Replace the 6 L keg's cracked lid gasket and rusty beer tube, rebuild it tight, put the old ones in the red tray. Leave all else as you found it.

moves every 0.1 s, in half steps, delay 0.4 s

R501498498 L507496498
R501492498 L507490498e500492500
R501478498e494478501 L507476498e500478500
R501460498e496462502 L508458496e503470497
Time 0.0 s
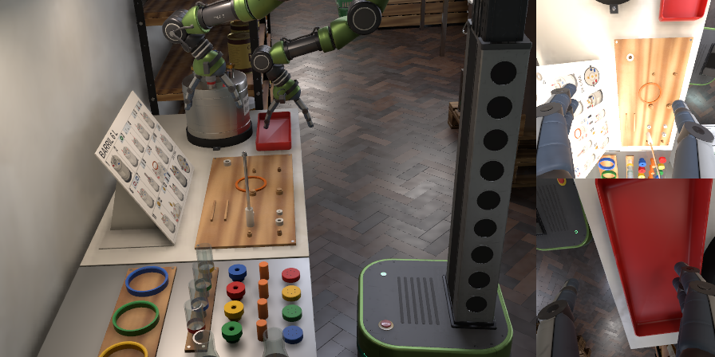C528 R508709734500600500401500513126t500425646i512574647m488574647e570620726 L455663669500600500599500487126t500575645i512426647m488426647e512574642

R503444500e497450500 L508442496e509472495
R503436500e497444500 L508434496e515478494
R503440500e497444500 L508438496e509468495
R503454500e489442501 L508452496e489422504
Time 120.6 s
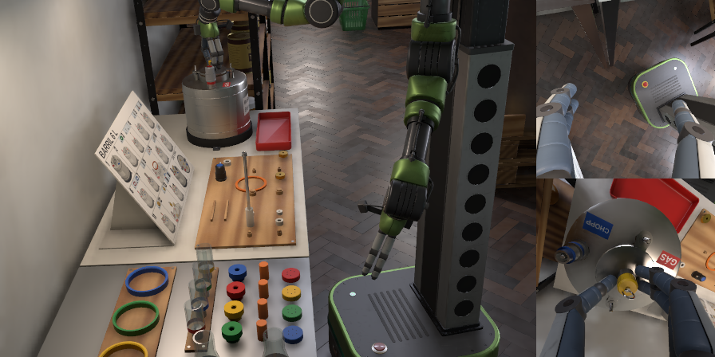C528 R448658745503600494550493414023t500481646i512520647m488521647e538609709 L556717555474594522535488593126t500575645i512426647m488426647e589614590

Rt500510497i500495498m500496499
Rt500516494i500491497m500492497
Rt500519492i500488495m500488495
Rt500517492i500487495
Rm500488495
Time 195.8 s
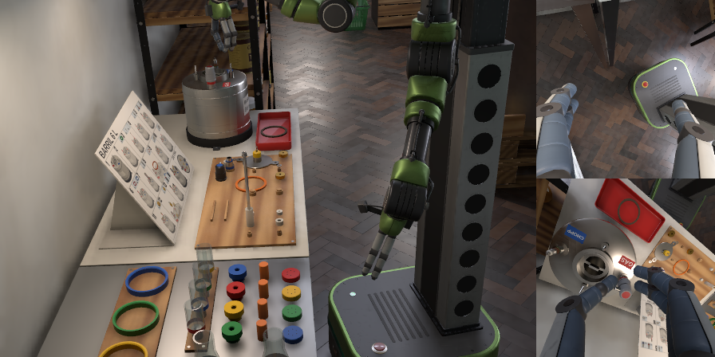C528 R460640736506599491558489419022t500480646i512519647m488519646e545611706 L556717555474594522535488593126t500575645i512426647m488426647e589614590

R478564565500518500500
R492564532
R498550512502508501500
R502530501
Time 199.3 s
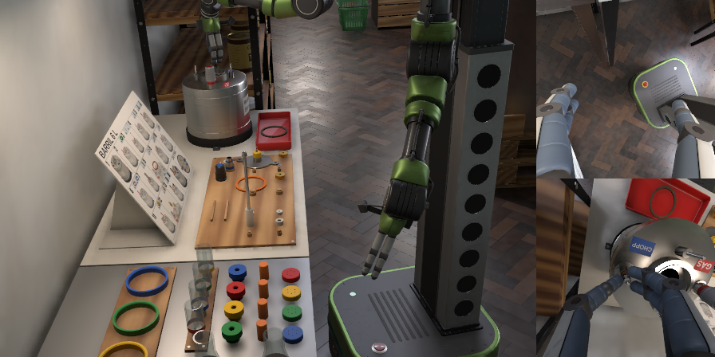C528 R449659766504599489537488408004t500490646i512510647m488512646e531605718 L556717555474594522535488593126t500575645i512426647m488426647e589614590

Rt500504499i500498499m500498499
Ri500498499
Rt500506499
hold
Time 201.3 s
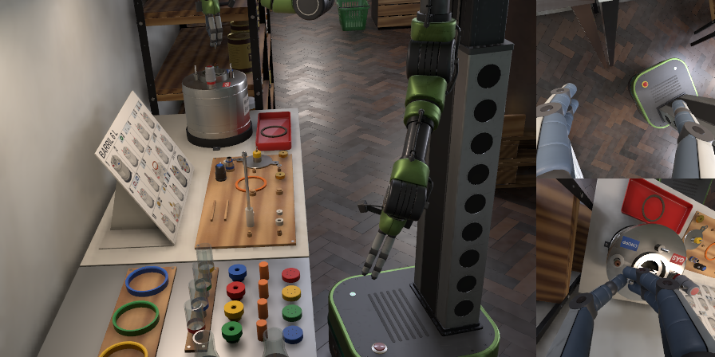C528 R452641760504599489540489409000t500493646i512505647m488510647e534607715 L556717556474594522535488593126t500575645i512426647m488426647e589614590

R559506373498480499500
R553506371500480500500
R549506367500480500500
R543506365498480499500
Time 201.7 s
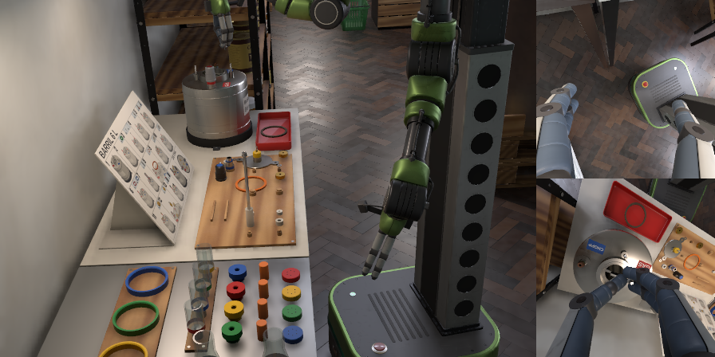C528 R461640742506599490550488414000t500493646i512505647m488510647e544611708 L556717555474594522535488593126t500575645i512426647m488426647e589614590

R536506364498480499500
R530506365498480499500
R524506362497480500500
R520508361497482500500
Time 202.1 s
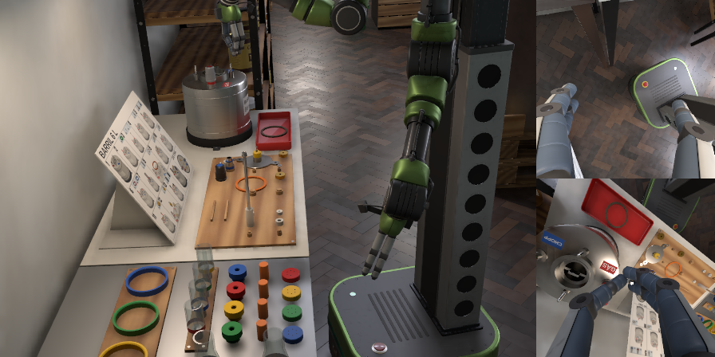C528 R470641721507599491559489420000t500493646i512505647m488510647e557614702 L556717555474594522535488593126t500575645i512426647m488426647e589614590

R515508360497482500500
R510508361498482499500
R507506361498482499500
R505506360498482499500
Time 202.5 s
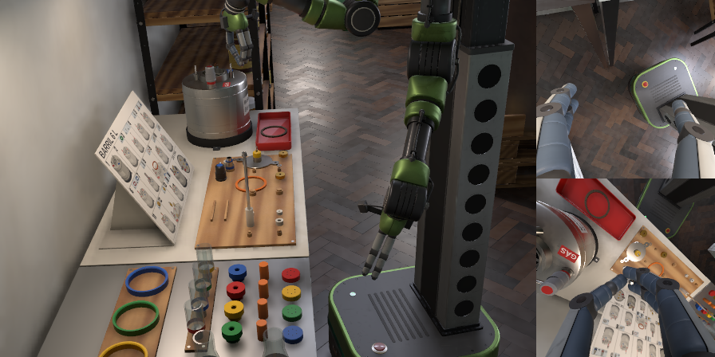C528 R475642696508599492569488429000t500493646i512505647m488510647e563614699 L556717555474594522535488593126t500575645i512426647m488426647e589614590

R505506360497484500500
R504506359499484502500
R504506362499484502500
R505506360498482499500
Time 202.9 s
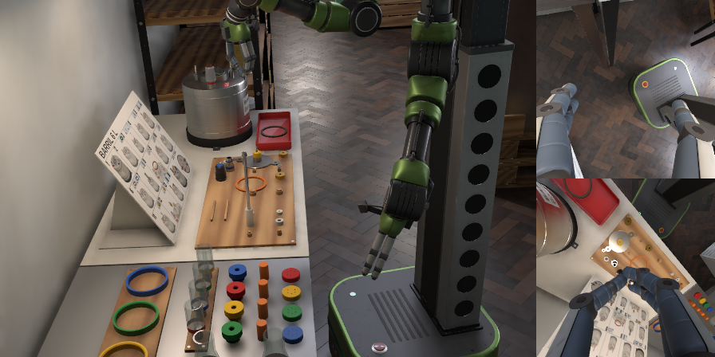C528 R477644673510599493576488436000t500493646i512505647m488510647e560614697 L556717555474594522535488593126t500575645i512426647m488426647e589614590

R504506362498482499500
R503506360498482499500
R504506362499484502500
R504506362497484500500
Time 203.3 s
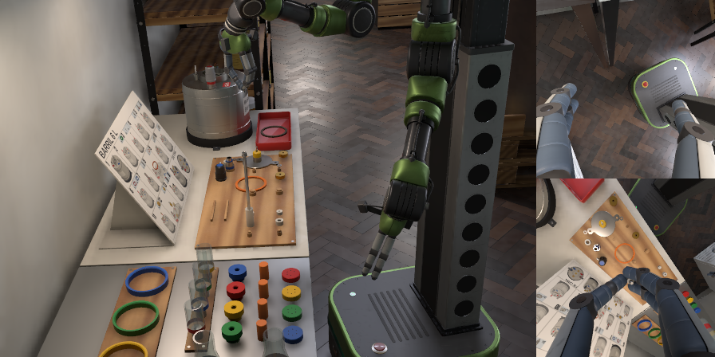C528 R477645650510599494581489443000t500493646i512505647m488510647e553613690 L556717555474594522535488593126t500575645i512426647m488426647e589614590

R505506360497484500500
R505506360498482499500
R504508362499482502500
R503512366499484502500
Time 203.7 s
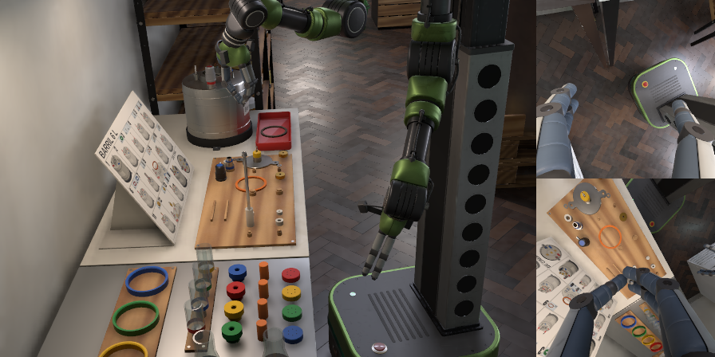C528 R478646627511599495587488451000t500493646i512505647m488510647e547609678 L556717555474594522535488593126t500575645i512426647m488426647e589614590

R505524386499486502500
R505536411497490500500
R504542447
R502538476497496500500
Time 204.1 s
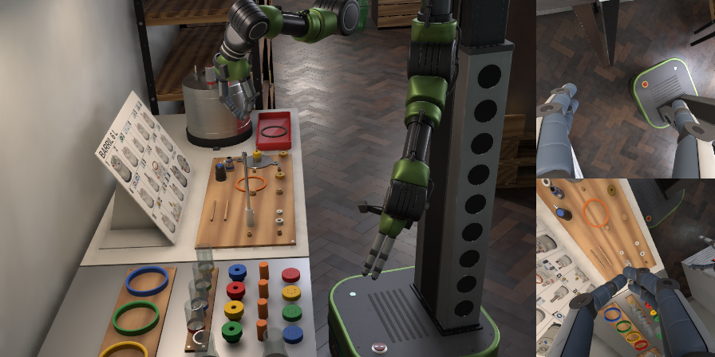C528 R478648604511599496591488460000t500493646i512505647m488510647e541603665 L556717555474594522535488593126t500575645i512426647m488426647e589614590

R502524494
hold
hold
hold
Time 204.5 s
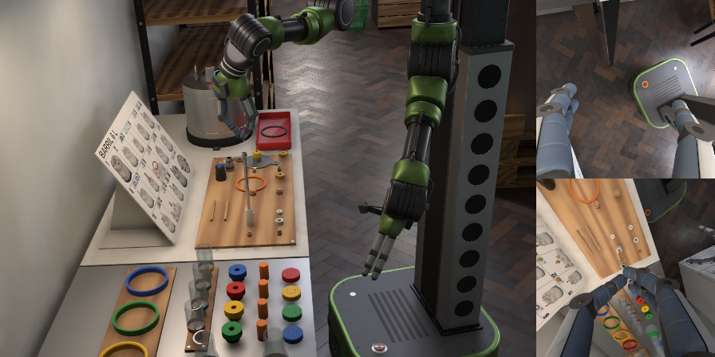C528 R479654590512599496593488465000t500493646i512505647m488510647e538598657 L556717555474594522535488593126t500575645i512426647m488426647e589614590

hold
R500498503
hold
hold
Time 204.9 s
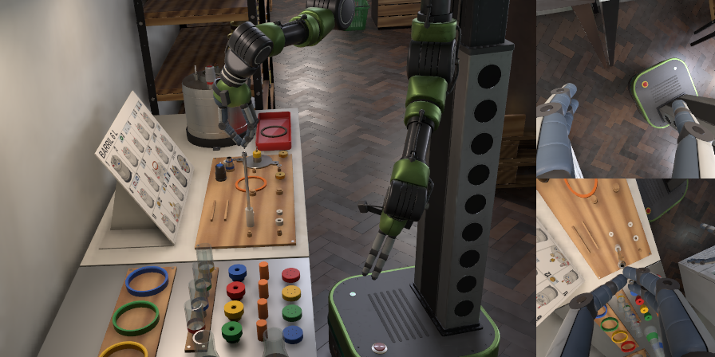C528 R479656589511599496593488466000t500493646i512505647m488510647e538598657 L556717555474594522535488593126t500575645i512426647m488426647e589614590

hold
hold
R501498506
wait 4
R497504513
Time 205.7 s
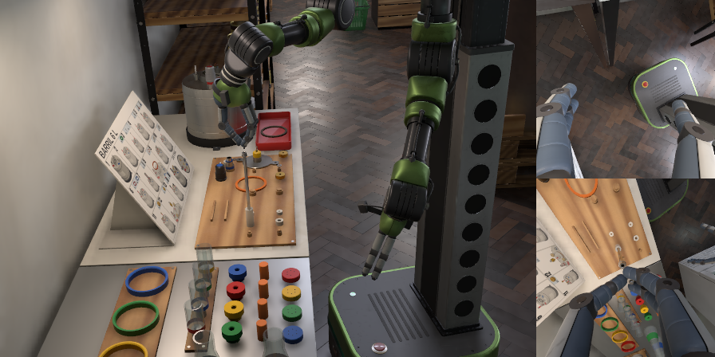C528 R478656590511599496593488466000t500493646i512505647m488510647e538598657 L556717555474594522535488593126t500575645i512426647m488426647e589614590

R495508522
R495512522
R497512516
R499510507
R502510504
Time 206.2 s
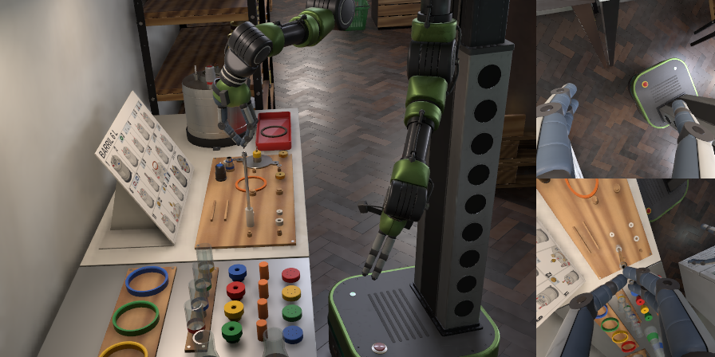C528 R478657591511599496593488466000t500493646i512505647m488510647e538599658 L556717555474594522535488593126t500575645i512426647m488426647e589614590

R502508501
R503508503
R503508503
hold
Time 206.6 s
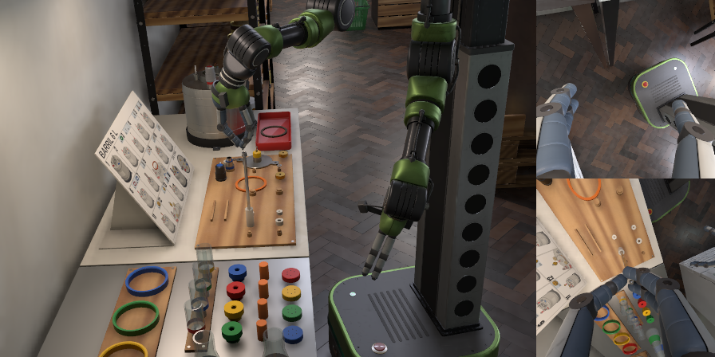C528 R477659593511599496593488466000t500493646i512505647m488510647e538599659 L556717555474594522535488593126t500575645i512426647m488426647e589614590

R502504504
hold
hold
R502504501
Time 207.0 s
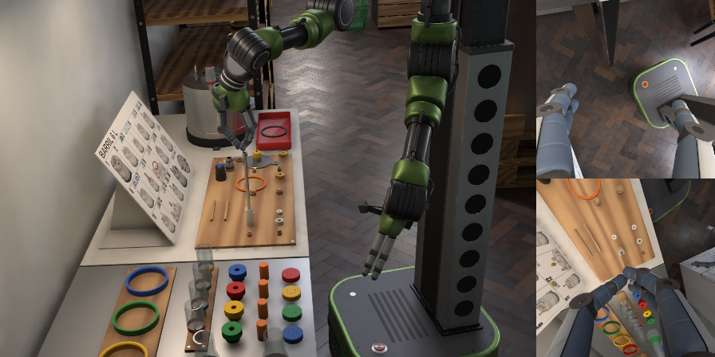C528 R477660593511599496593488466000t500494646i512505647m488510647e538599659 L556717555474594522535488593126t500575645i512426647m488426647e589614590

R502506501
R502508501
R502506501m500498499
Rm500498499
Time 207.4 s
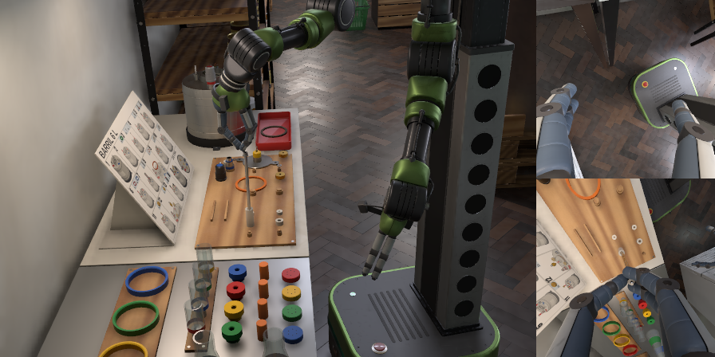C528 R477660593511599496593488466000t500494645i512505647m488510647e538599659 L556717555474594522535488593126t500575645i512426647m488426647e589614590

hold
hold
R502500504
Rt500497500i500503500m500502500
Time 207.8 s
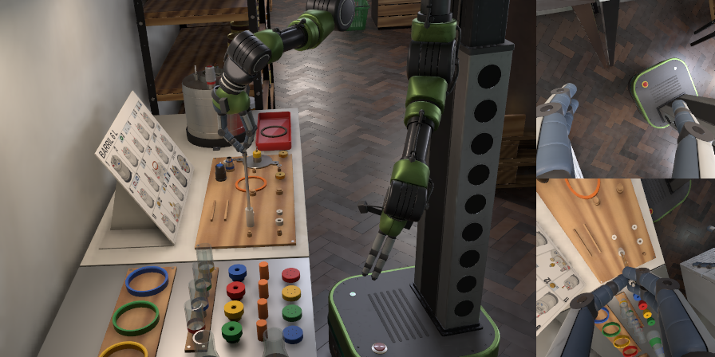C528 R477662593511599496593488466000t500495645i512505647m488509646e538599659 L556717555474594522535488593126t500575645i512426647m488426647e589614590

R502502504t500489500i500511500m500508500
Rt500484500i500516500m500512500
R502502501t500486500i500516500m500511500
Rt500491500i500513500m500509500
Ri500509500m500506500
Rm500504500
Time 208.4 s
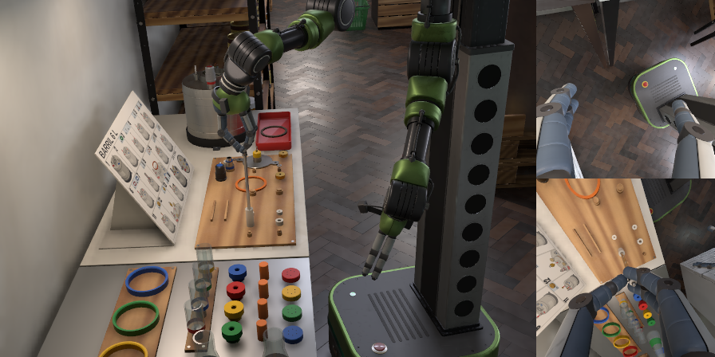C528 R477662593511599496593488466004t500489645i512509646m488513647e538599659 L556717555474594522535488593126t500575645i512426647m488426647e589614590

hold
Ri500498500m500499500
Ri500496500m500497500
hold
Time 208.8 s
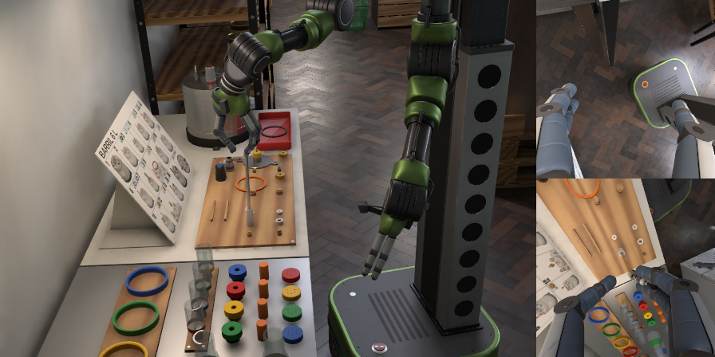C528 R477662593511599496593488466029t500478645i512524646m488523646e538599659 L556717555474594522535488593126t500575645i512426647m488426647e589614590

hold
hold
Ri500499500
hold
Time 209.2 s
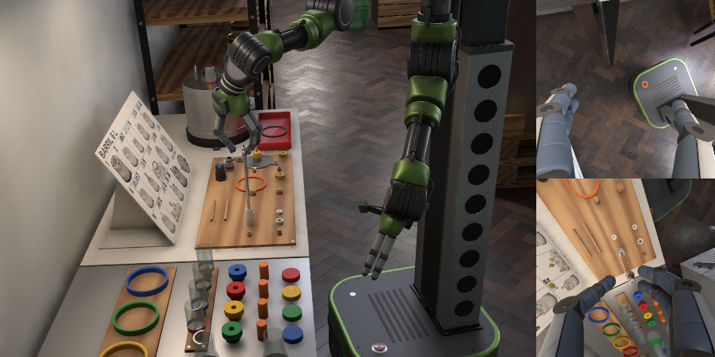C528 R477662593511599496593488466029t500478645i512524646m488523646e538599659 L556717555474594522535488593126t500575645i512426647m488426647e589614590

hold
hold
hold
hold
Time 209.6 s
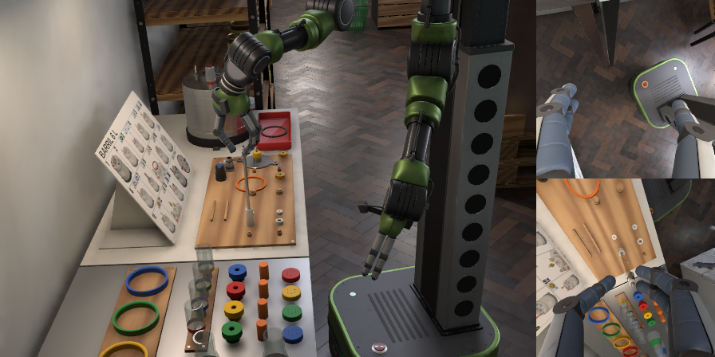C528 R477662593511599496593488466027t500478645i512522646m488521646e538599659 L556717555474594522535488593126t500575645i512426647m488426647e589614590

hold
hold
hold
hold
